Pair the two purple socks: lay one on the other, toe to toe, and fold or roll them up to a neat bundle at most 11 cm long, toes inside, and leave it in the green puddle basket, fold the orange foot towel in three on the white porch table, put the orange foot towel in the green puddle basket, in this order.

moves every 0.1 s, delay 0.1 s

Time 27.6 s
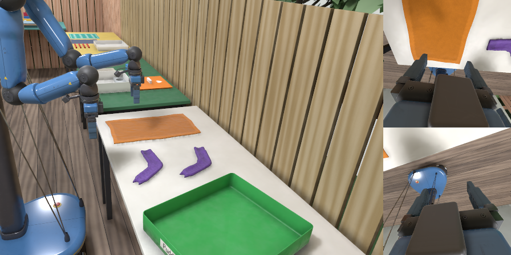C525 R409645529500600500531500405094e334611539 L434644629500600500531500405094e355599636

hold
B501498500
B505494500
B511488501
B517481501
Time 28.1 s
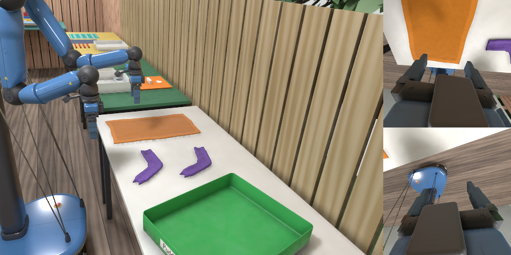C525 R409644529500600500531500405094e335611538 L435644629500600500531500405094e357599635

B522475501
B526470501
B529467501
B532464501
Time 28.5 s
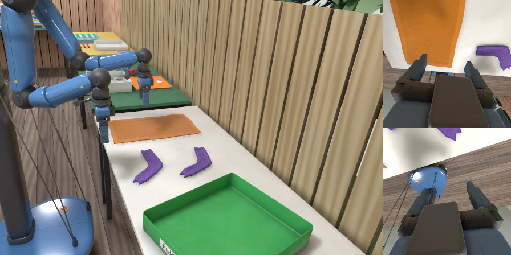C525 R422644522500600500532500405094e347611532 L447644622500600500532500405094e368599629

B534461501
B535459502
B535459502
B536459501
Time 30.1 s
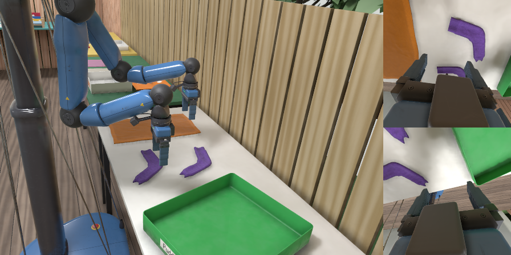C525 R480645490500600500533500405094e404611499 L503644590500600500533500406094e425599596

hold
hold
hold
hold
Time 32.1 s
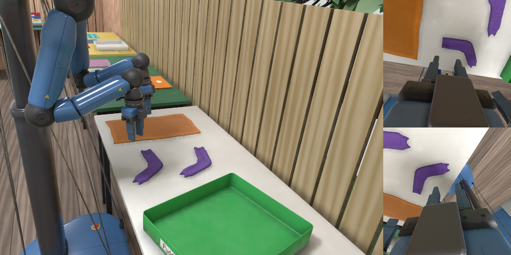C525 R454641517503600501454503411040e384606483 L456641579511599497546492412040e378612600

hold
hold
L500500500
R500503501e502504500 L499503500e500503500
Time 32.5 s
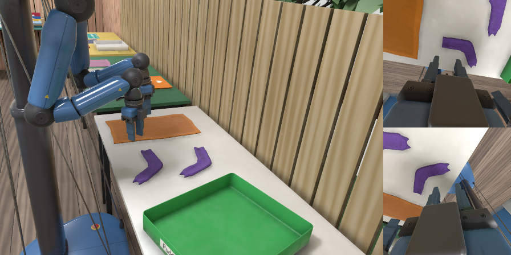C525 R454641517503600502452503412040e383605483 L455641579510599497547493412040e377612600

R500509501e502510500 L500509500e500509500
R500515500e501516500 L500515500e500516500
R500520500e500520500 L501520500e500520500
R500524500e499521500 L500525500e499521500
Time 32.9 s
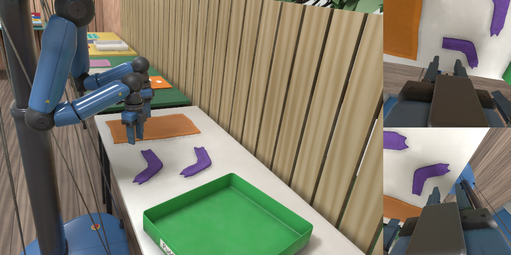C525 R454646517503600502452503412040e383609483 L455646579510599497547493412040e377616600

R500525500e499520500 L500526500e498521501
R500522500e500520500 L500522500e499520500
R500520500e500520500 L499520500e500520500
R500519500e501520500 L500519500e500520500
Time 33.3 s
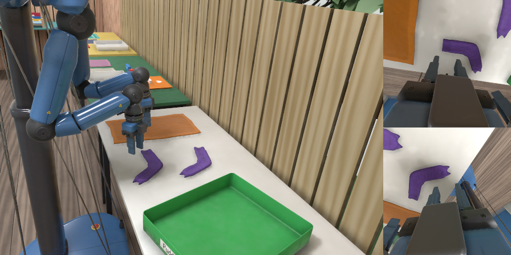C525 R454656517503600502452503412040e383618483 L455656579510599497547493412040e377625600

R500520500e500520500 L500520500e500520500
R500520500e500520500 L500520500e500520500
R500519500e501520500 L500519500e500520500
R500518500e501520501 L500518500e500520500
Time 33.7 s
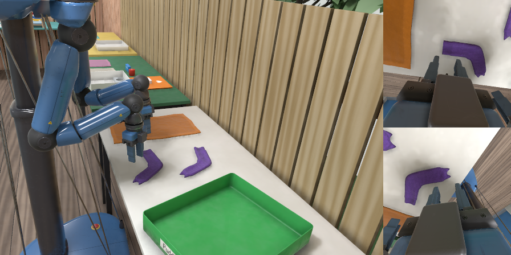C525 R454665517503600502452503412040e383627483 L455665579510599497547493412040e377634600

R500519500e501520500 L500519500e500520500
R500520500e500520500 L500520500e500520500
R499520500e500520500 L500520500e500520500
R500518500e501521500 L499518500e501520500
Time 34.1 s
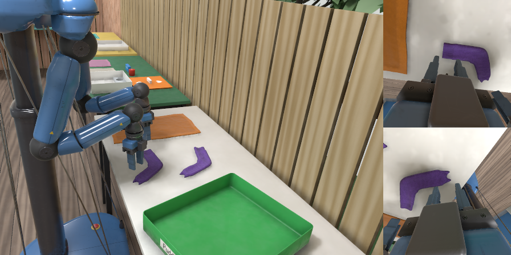C525 R454675517503600502452503412040e383636483 L455675579510599497547493412040e377643600

R500514500e503522501 L499514500e502521499
R500507500e502514501 L500507500e502513499
hold
hold
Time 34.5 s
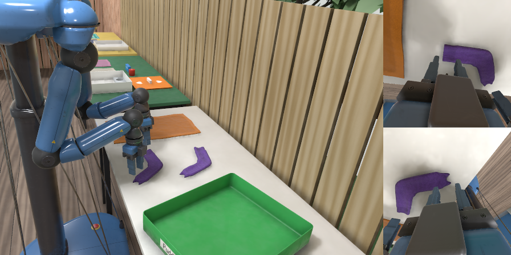C525 R454679517503600502452503412040e383645483 L455680579510599497547493412040e377651600

hold
hold
hold
R500506500499500501500 L501506499501500501500
R501512501499500502500 L501512499501500503500
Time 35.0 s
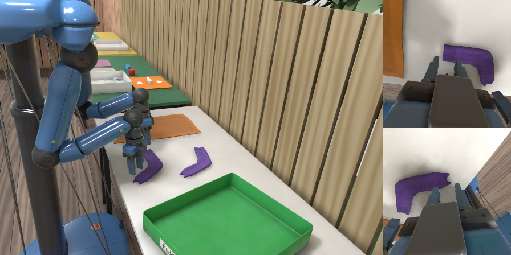C525 R454679518503600502452503412040e383644483 L455680579510599497547493412040e377651600

R502518502499500502500 L501518499501500504500
R502523501499499502500 L501523499501500505500
R501523501 L501523499501500505500
R500520500500500501500 L500519500501500504500
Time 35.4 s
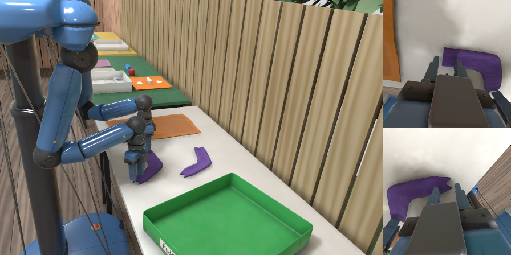C525 R455687518500600500453500412040e384645483 L456687578504600499547497412040e379651599

R499514500 L500514500501500502500
R500508500 L500509500
R500504500
L499503500500500501500
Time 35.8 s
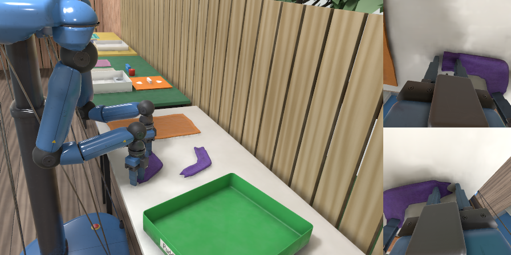C525 R455693518500600500453500412040e384645483 L456693578501600500547500412040e380651599

hold
hold
R499504500499500501461 L500504500501500501460
hold
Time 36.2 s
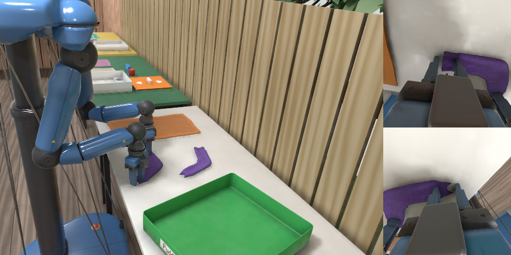C525 R455693518500600500453500412039e384645483 L456693578500600500547500412040e380651599

hold
hold
R499504499499500501500
R499504498
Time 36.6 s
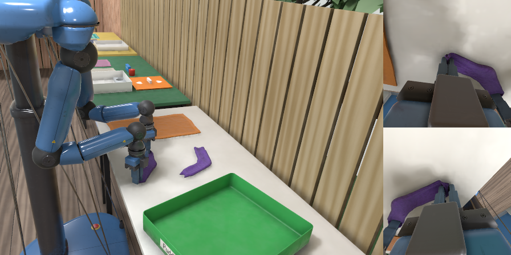C525 R455693519500600501453501412007e384645483 L456693578500600500547500412004e381651599

hold
hold
R500502500 L499502500
R501498502 L501498498
R506491506500500500500 L507491495500501499500
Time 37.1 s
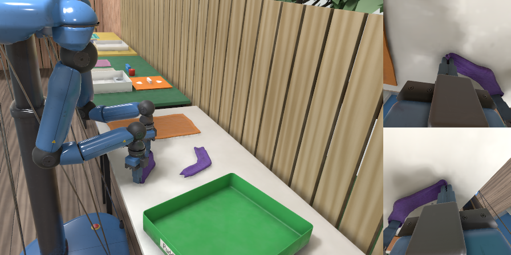C525 R455693519500600500453500412003e384645483 L456693578500600500547500412004e381651599

R513482511501501498500 L514482492499501498500
R520474512502502495500 L523474495499502496500
R527469510504503493500 L533469500499504493500
R532469509504504492500 L540469504498505492500
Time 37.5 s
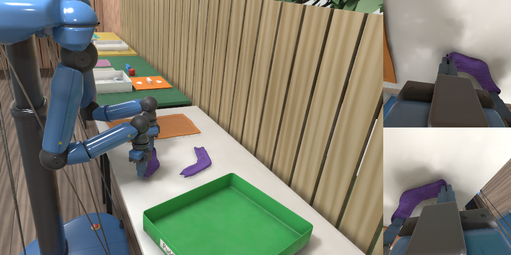C525 R460686523503600502452503412003e390647485 L462686575503600499545498411004e387650597

R535474508504505492500 L544474507499505493500
R538482508503505494500 L547481508500505497500
R540489509502505496500 L549489508501505501500
R542495510501505498500 L551495508501506503500
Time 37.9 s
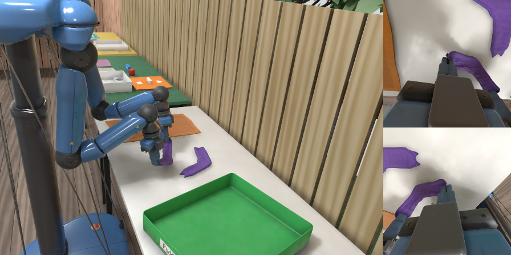C525 R475675527514599507447514417003e401650492 L481675578512599497538493408004e402647595

R542498509501505499500 L551497508501506503500
R541498509501505499500 L552497509501506504500
R540497509501506500500 L552498509502506504500
R540500509500505501500 L549500507502505503500
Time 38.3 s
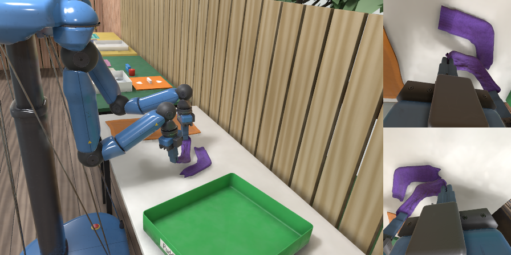C525 R494673531517598507440516421003e418651500 L504673582505600498530496405004e425637593

R538504508499505504500 L547504506501505503500
R533510506498504506500 L541511506501505502500
R525518505497503508500 L531518505501504500500
R511522506497502508500 L515522505
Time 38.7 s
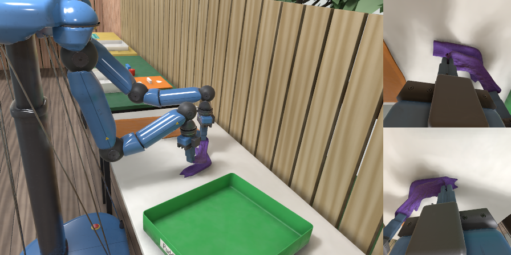C525 R509674535512599505434512426003e435648506 L523674586500600500523500403004e446621593

R493521507498501506500 L496522506500501499500
R481519507498501504500 L483521507
R479518506499501503500 L479520506
R484516505 L484517504
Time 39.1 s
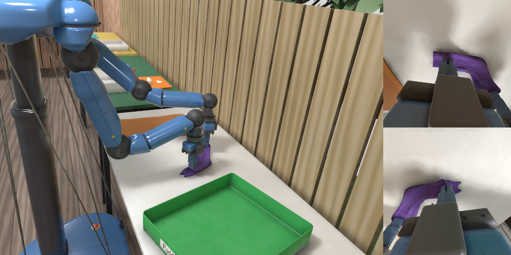C525 R510685538501600500431501427003e438647508 L526684589500600500520500402004e446620594

R492513502 L492513502
R498508500 L498509500
R500503500
L500500500
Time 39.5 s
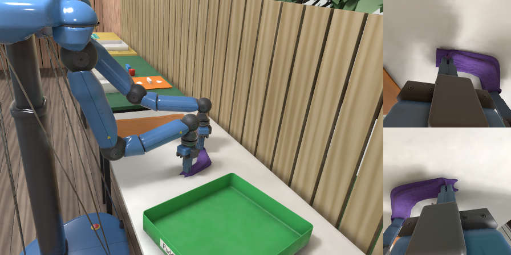C525 R506690539500600500431500427003e434648507 L521690590500600500520500402004e442625595

hold
hold
hold
R499500499500500500540 L500500500500501500536
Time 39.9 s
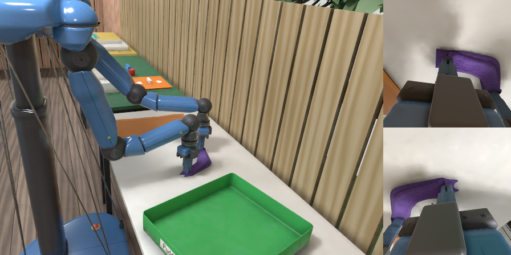C525 R506690539499600500431500427003e435648507 L521690590500600500520500402004e442625595

R499500499500500500540 L500500501
R498499498500500500540 L499499503500500500500
R497498497500500500540 L499498504
R497498497500500500528 L499498504
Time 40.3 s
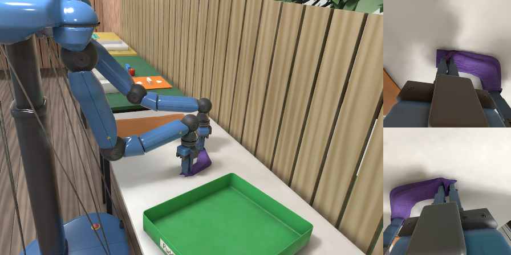C525 R505690538500600500431500427022e434648507 L521690590500600500520500402015e442625595

R497498497 L499498505
R496494496500500499500 L498494506
R495489495501500498500 L497489508500501500500
R495485495501500497500 L492484516500505500500
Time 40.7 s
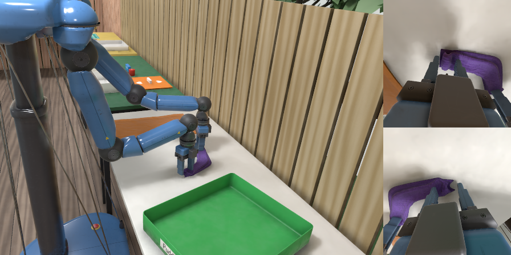C525 R504689537500600500431500427050e432648506 L521689593500600500520500402040e441626596

R496484496501500496500 L486481524501510500500
R498488499 L480484532501516499500
R499493500501500499500 L475488539501520499500
R501496501501500499500 L472491542501522499500
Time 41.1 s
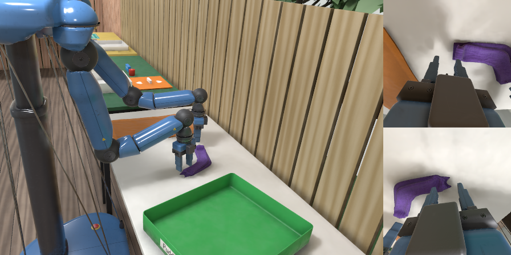C525 R502683535505600502431505427050e430649505 L515682603501600501505501400040e435631601

R501497501500500499500 L472492542502522499500
R501497501500500499500 L472492542502523499500
L472491541502523499500
R500498501500500499500 L473492539502522499500
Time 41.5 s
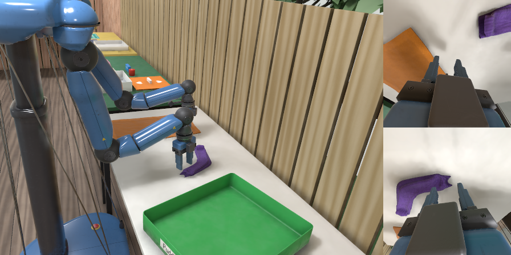C525 R503681536506600503432506427050e430649505 L502678621504600502471503404040e423638607

R501497501 L476493536501520499500
L482495528501515499500
R500499500 L488496518501509500500
R500499500501500500500 L495498508501505500500
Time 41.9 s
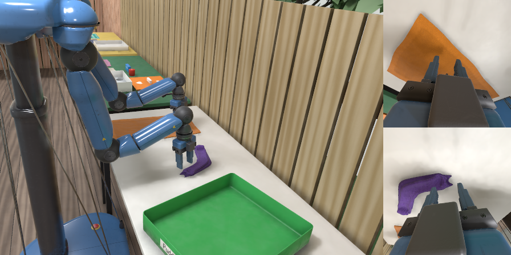C525 R503680536507600503432507427050e430649505 L492675635507600502446505416040e416642612

hold
L500500499
hold
R500501500
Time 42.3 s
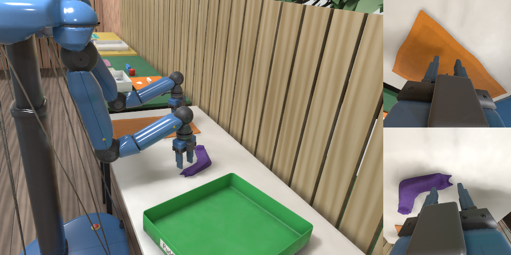C525 R503680536507600504432508427050e430649505 L490674639507600502441506420040e415642612

R500505500499500501500
R499511500498500503500 L500500500
R500517500499500503500
R500522500500500503500
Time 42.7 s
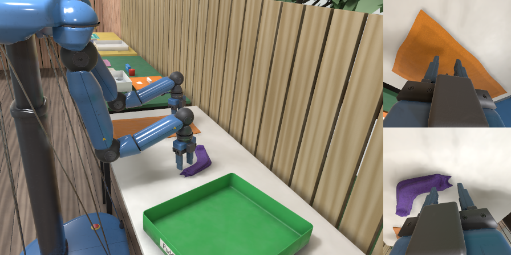C525 R503683536505600502432505427050e430649505 L490674639507600502441506420040e415642612

R500522500501500501500
R500518500502500499500
R499513499502500498500
R499508499
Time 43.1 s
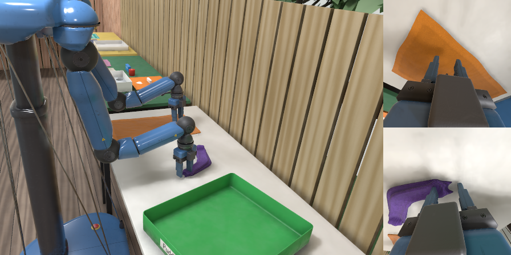C525 R503691536503600503431504427050e429649504 L490674639507600502441506420040e415642612

R500504500501500500500
hold
R500505500500500500500
hold
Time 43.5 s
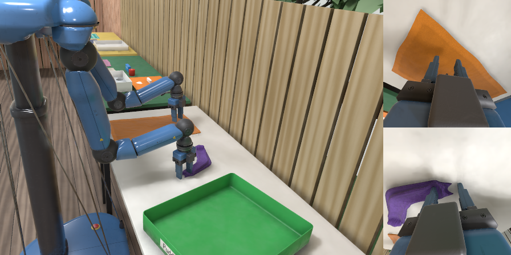C525 R503693536504600505432507427051e428649504 L490674639507600502441506420040e415642612

hold
R500505500500500500460
R500505500500500500460
R500504500501500500460
R500504500501500500460
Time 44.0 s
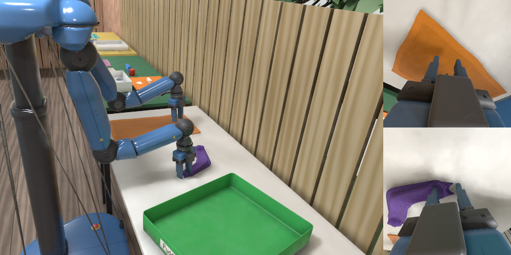C525 R503693536505600505432507427036e428649504 L490674639507600502441506420040e415642612

R498505499499500501471
R498505498499500501500
hold
R498505499
